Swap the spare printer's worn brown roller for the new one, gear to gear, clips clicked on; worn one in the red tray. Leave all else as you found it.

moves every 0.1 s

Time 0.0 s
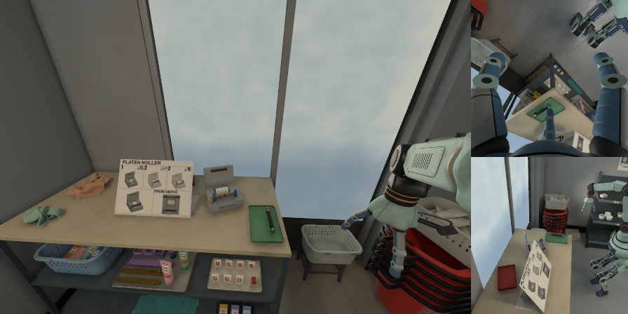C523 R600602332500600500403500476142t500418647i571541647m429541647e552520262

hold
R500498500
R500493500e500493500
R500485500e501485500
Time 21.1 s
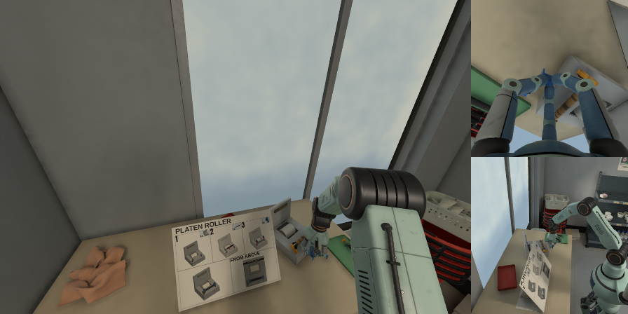C523 R585670375500600501443499582009t500488645i511506645m489506646e565548314

R517527484
R509521491
R504514496
R501507499
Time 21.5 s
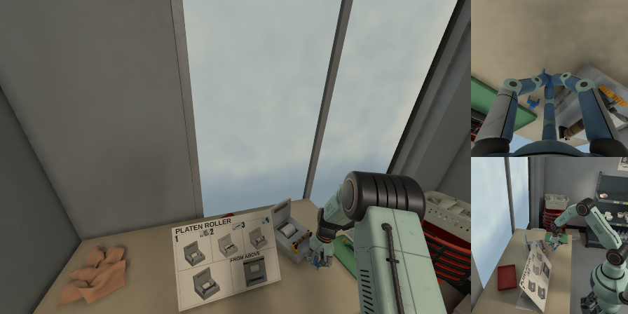C523 R590679370500600500443499582009t500488645i511506645m489506646e569551316

R500504500
hold
hold
hold
R500504500t500508496i485494492m515493491
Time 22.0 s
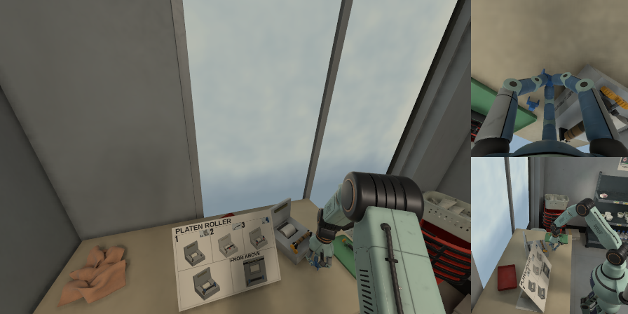C523 R590680370500600501443499582009t500488645i511506645m489506646e569552317

R500508500501501501500t500506497i488496494m513495493
R500509500t500505498i490497495m511496494
R501507500t500504499i491498496m509497496
R500504500t500503499i492498496
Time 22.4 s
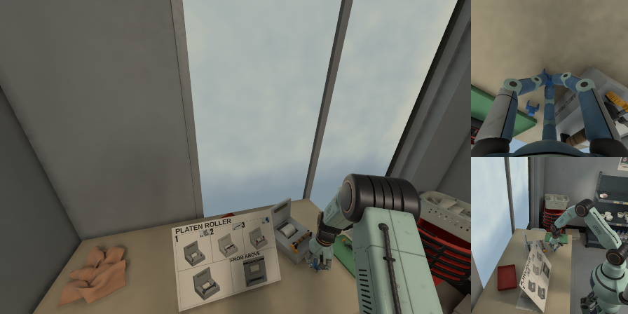C523 R590684370499600501444498583011t500487646i512507646m488507646e570554318

Rt500503499i492498497m508498496
Rt500502499i493498497
Rm507498497
Rt500501500i495499498m505498498
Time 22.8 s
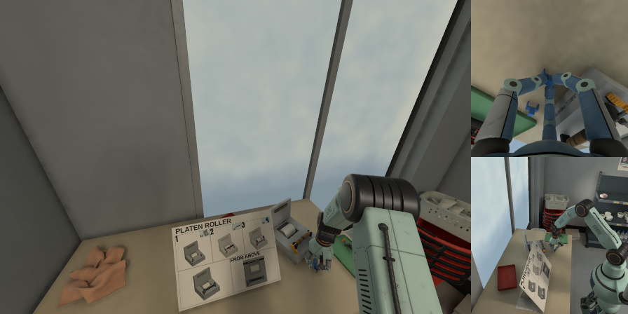C523 R590684370499600501444498583011t500487646i512507646m488507646e570554318

Ri498500499m502499499
R500499500t500499500i501501500m499500500
R500497500t500497500i503502500m497502500
R500494500t500495500i504502500m496503500
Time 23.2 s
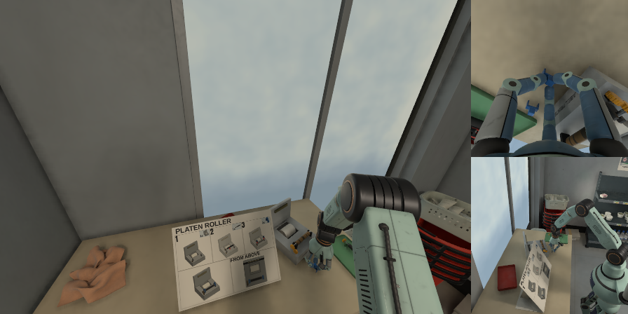C523 R590683370499600501444498583016t500485646i514508646m486508646e570554318

R500488501t500484500i515509500m485509500
R499482504i513507500m487507500
R496475515t500489500i510506500m490505500
R493471527
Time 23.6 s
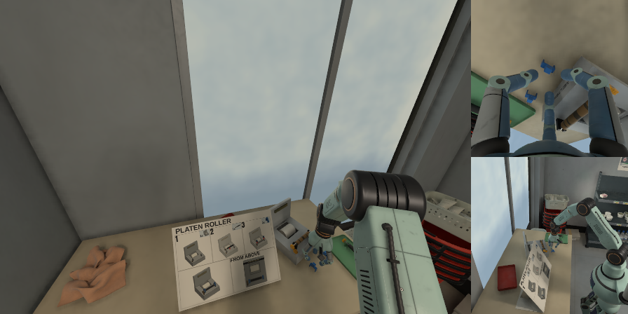C523 R589674375499600502444498583045t500470646i526515646m474515646e568551316

R490472538499499499500
R489478542t500499500
R490485539
R492490532
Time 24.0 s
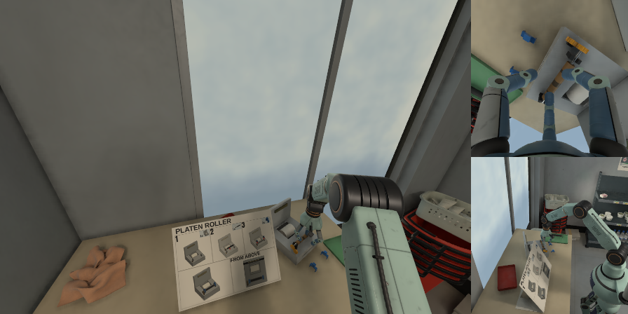C523 R584665391500600500443500582046t500469646i527516646m473515646e565555320

R495497521
R497501512
R498503505
R499502501
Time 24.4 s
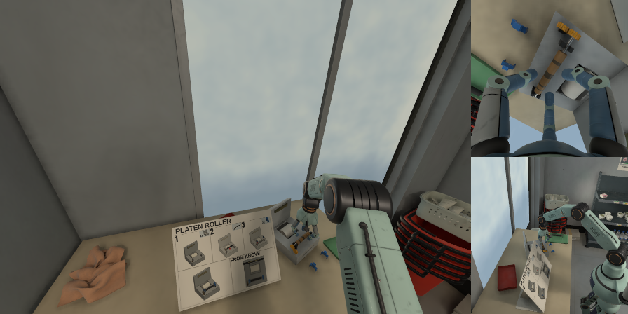C523 R583665396500600500443500582046t500469646i527516646m473515646e564559323

R500501500
hold
hold
R500505500500499500500
R500510500
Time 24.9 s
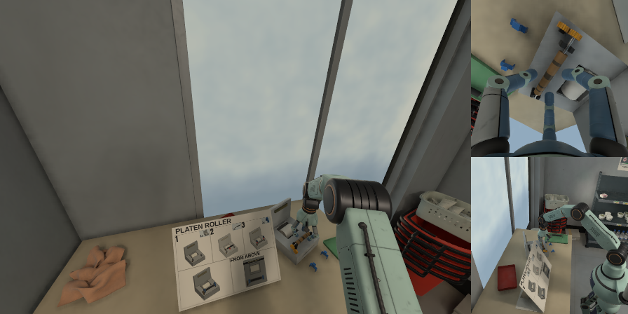C523 R583667396500600501442500582046t500469647i527516646m473515646e564560324

R500513500
R500513500
R500511500
R500508500
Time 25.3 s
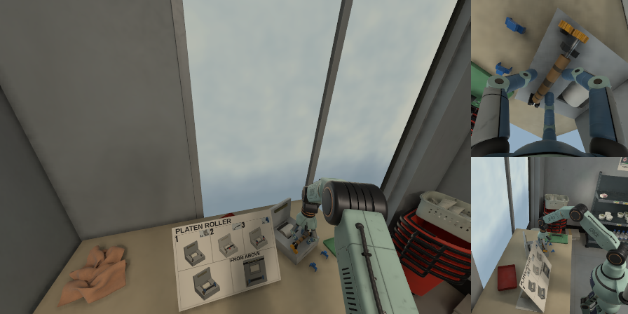C523 R583672396500600500442500582046t500469647i527516646m473515646e565562325

R500504500
R500502500
hold
hold
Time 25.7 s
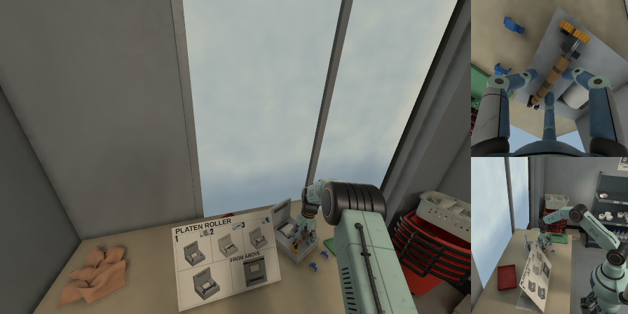C523 R583673396500600501442499582047t500469647i527516646m473515646e565563326

hold
Rt500504501i496498500m504498500
Rt500505501
Ri496498500
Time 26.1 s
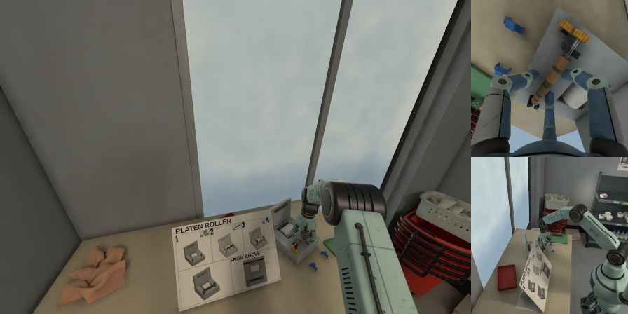C523 R583673396500600501442499582041t500473647i525515646m475515647e565563326

Rt500505501m504497500
Rt500505501i497497500m504497500
Rt500505501m504497500
Rt500506500i497496500m504496499
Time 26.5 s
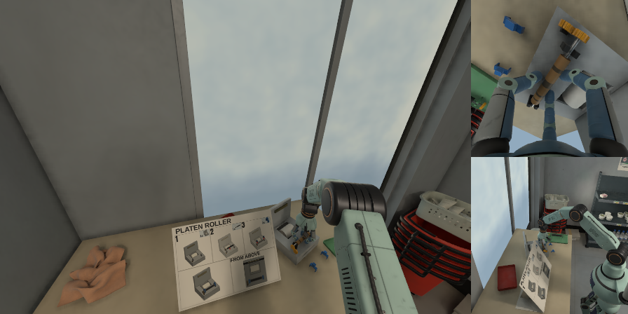C523 R583672396500600501442499582034t500478649i523514647m477514647e565563326

Rt500507499
Rt500508498i498496499m502497498
Rt500508498m500498499
Rm498499499
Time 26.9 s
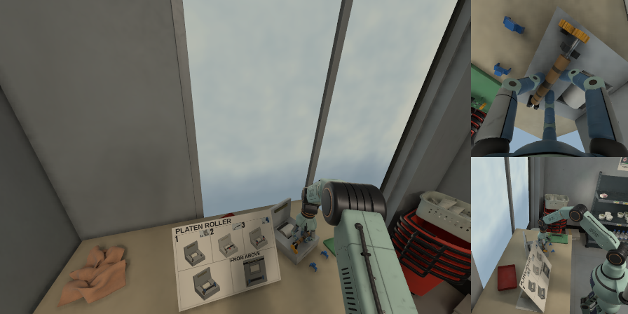C523 R583673396500600501442499582030t500483648i523513647m477514647e565563326

Ri500498499
hold
R500498500
R500495500
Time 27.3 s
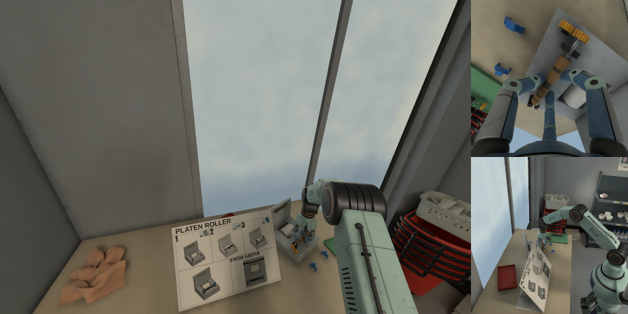C523 R583672396500600501442499582031t500484648i523514647m476514646e565563325

R500487501
R500477502
R499464506
R497453510501501501500
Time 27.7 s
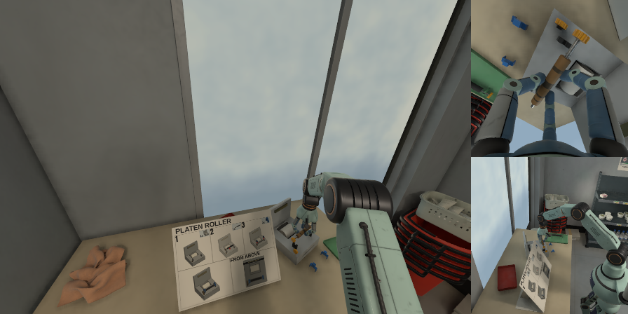C523 R583660398500600501443499582031t500484648i523514647m476514646e564559323

R491450513502502501500
R485451516502502501500
R477457519502502502500
R469464522502502502500
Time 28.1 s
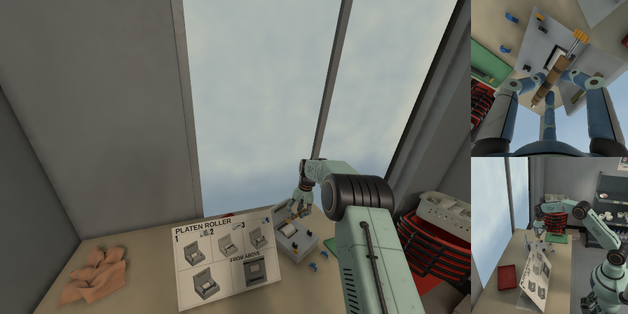C523 R575639406498600505445495584031t500484648i523514647m476514646e561554321

R461475523503502502500
R456483524503502502500
R453490523503503502500
R451498520503503502500
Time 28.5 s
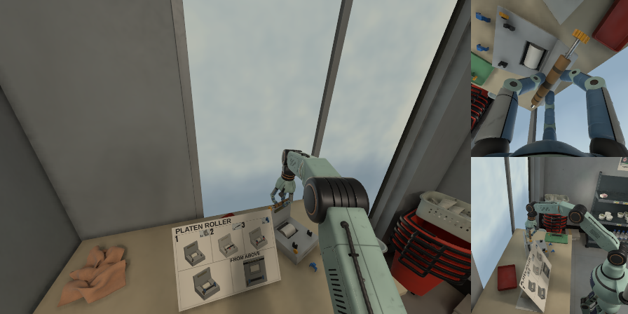C523 R556633416496600509449490585031t500484648i523514647m476514646e553558324

R449504517504502502500
R449508513503502502500
R448513510503502502500
R450517507502501502500
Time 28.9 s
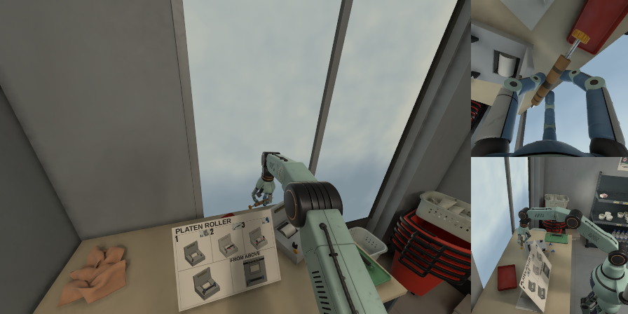C523 R533637422494599513451486586031t500484648i523514647m476514646e543564328

R451520504502501502500
R451523502
R452525500502501501500
R453527499
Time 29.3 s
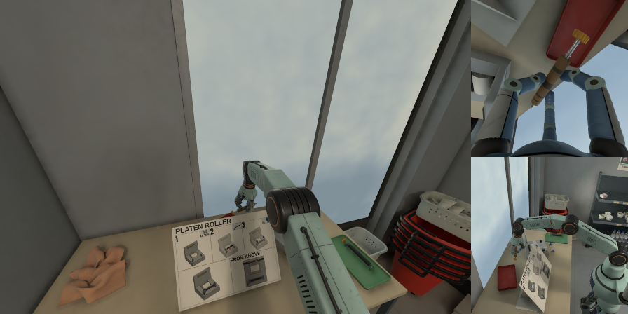C523 R512648423493599515453483587031t500484648i523514647m476514646e533569329

R455529499501501501500
R456532500501501501500
R459535500501500501500
R463536501501500501500
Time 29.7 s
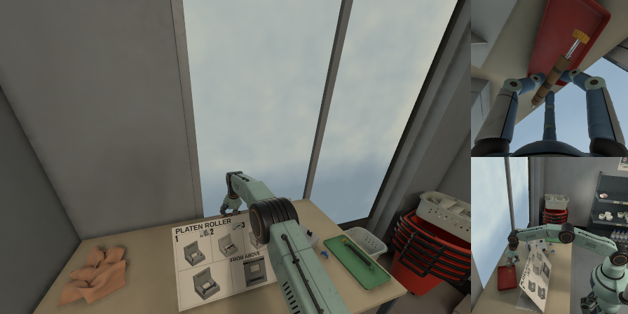C523 R493662423492598516454482587031t500484648i523514647m476514646e523579332

R468537501
R475534501501500501500
R484526501
R491516501
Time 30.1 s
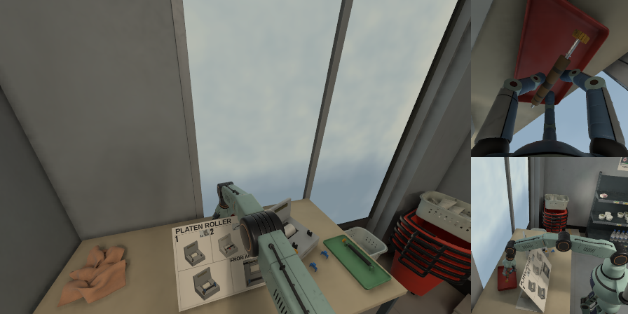C523 R483675424491598517454481587031t500484648i523514647m476514646e517593333

R497508501
R500503501
R501501500
hold
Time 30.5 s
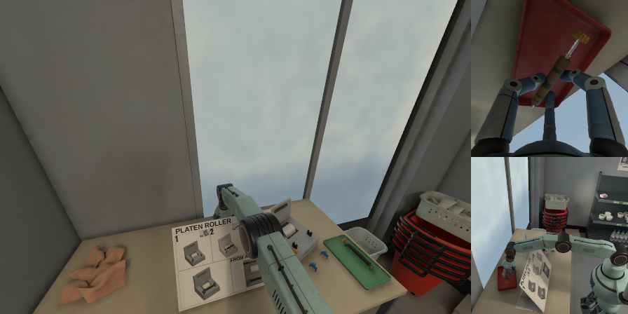C523 R483677424491598517454481587031t500484648i523514647m476514646e516595334

R500500500
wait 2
R500506500500501500500
R500512500
R500516500
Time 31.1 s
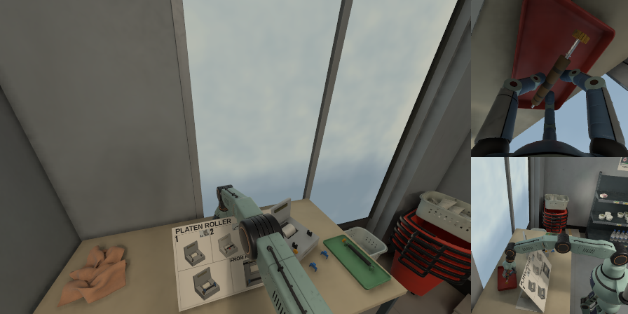C523 R483679424491598517455481587031t500484648i523514647m476514646e516597334

R500516500
R500515500
R500512500
R500506500
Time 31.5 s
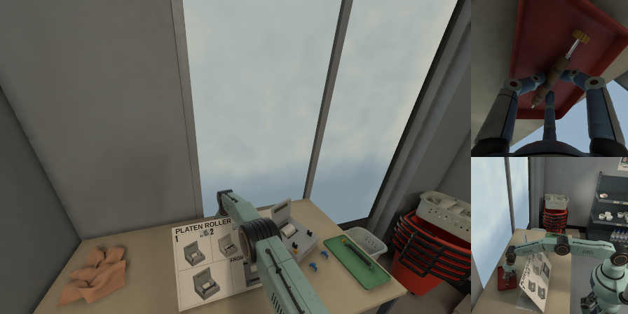C523 R483686424491598517455481587031t500484648i523514647m476514646e516601334

hold
hold
Rt500504499i500499500m501499500
R500499500t500501500i500499500m500499500
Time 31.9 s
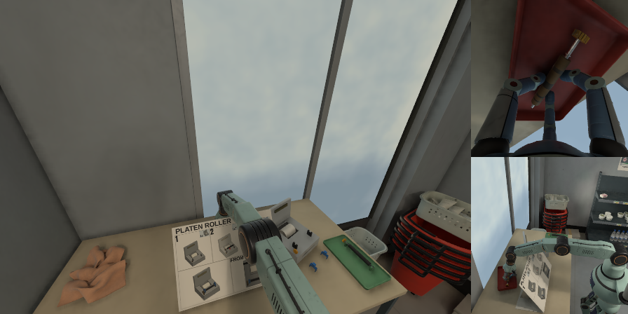C523 R483686424491598517455481587031t500484648i523514647m476515647e516601334

R500497500t500499500i501501500m499500500
R501493500t500497500i503501500m497501500
R502486501500501500500t500495499i505503500m495503500
R505478502500502500500t500485498i509504500m490505500
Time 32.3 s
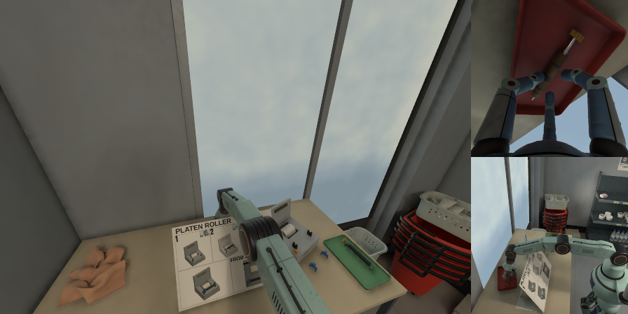C523 R483682424491598517456481588039t500480648i526516647m473516647e516599334

R514468502500503500500i505502500m494503500
R522458502500504500500t500491499i500499500m499500500
R529457502499507500500i497498500m504497500
R535459502499510500500
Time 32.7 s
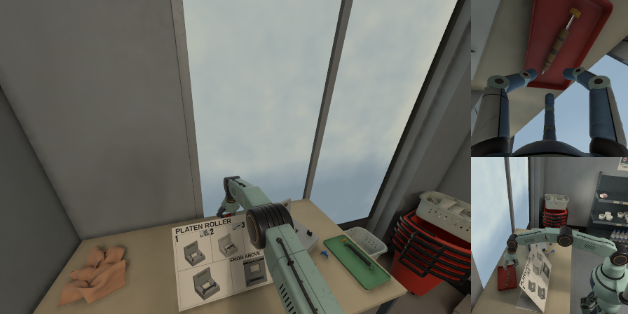C523 R494665425493598518464481591050t500468647i528516647m471517647e521585333

R539463502498511499500m503498500
R541464503498512499500t500501500
R541467503498513500500
R543467502498514500500
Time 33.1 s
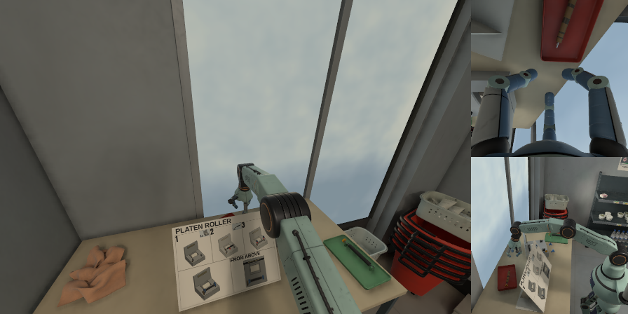C523 R512649426496599517482483597047t500469647i527516647m473516647e530575332

R544470501498514499500
R545472501499514499500
R548477498499515500500
R551483495498515500500
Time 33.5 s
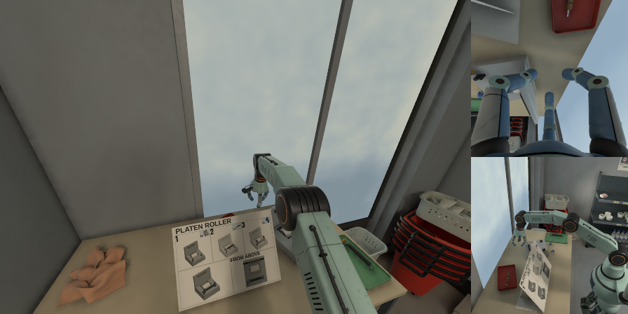C523 R533638425499599515503485599047t500469647i527516647m473516647e539568330

R552489493498516500500
R552494490498516500500
R552498488498515500500
R551503487498515501500
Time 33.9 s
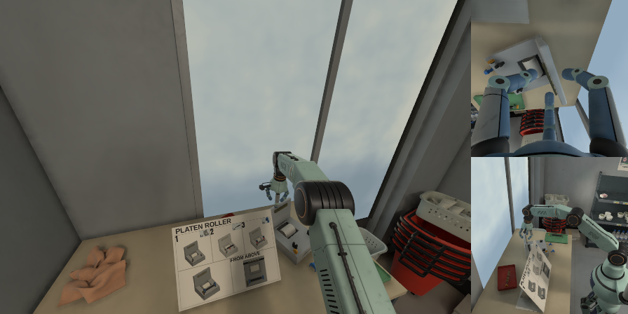C523 R556636420502599512527488596047t500469647i527516647m473516647e549563327

R551507486498515501500
R551510485498515500500
R550512484498514500500
R548514483498514501500
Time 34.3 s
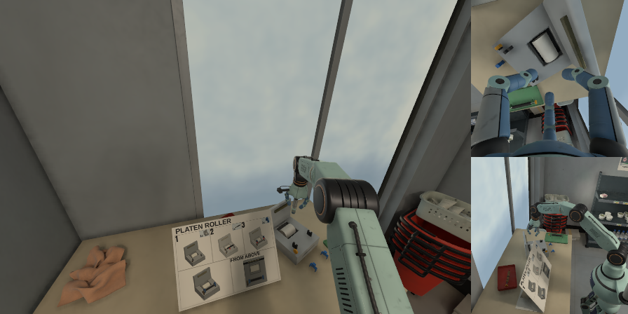C523 R578641413503600509547491588047t500469647i527516647m473516647e559560325

R548517482498514501500
R548518482498514501500
R548519482498514501500
R547519482498513500500
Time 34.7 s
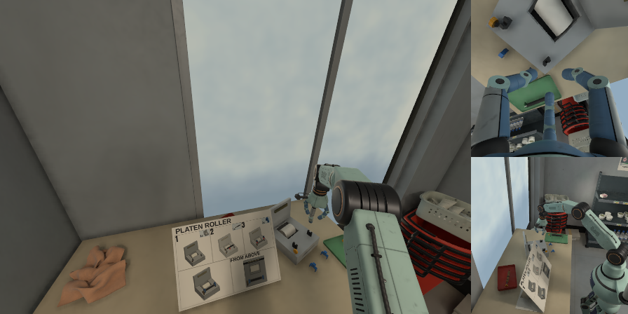C523 R599649405502600505565494576047t500469647i527516647m473516647e569561323

R547518482499513500500
R548518482499514501500
R547519482498514501500
R547520482498513501500
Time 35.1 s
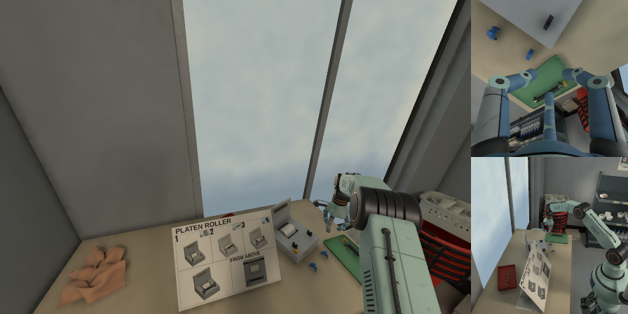C523 R619657397501600503579497561047t500469647i527516647m473516647e580565322

R547521482499514500500
R546522483499514500500
R544524484499514500500
R542527484499514501500
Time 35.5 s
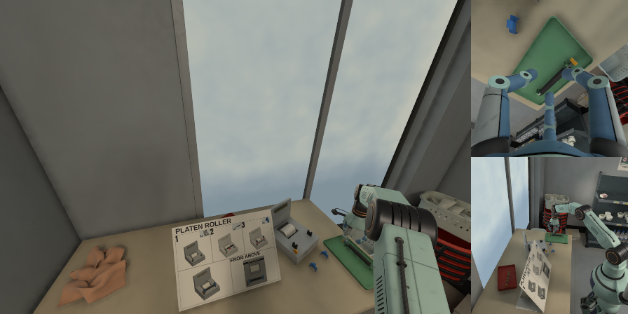C523 R639667389501600501591499543047t500469647i527516647m473516647e592574321

R537528487499513500500
R529527490499511500500
R519521493500508500500
R510514496500505499500
